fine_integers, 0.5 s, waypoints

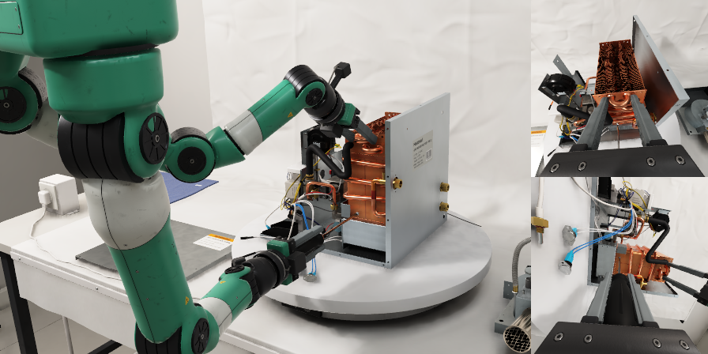R 490 23 179, 97 25 0, -2 7 100, 27. L 637 43 358, 79 21 -58, 26 -97 0, 42. Base. Camera -274 -864 689, 56 77 -30, 80 -60 -6
48980,2342,17927,10216,14159,13405,2734,63712,4291,35790,-26660,-3496,-13793,4169,0,0,0

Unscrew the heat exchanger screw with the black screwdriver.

48559,2344,17815,16989,10248,18974,28,63876,4401,35787,-26648,-3469,-13798,3252,2,-1,0
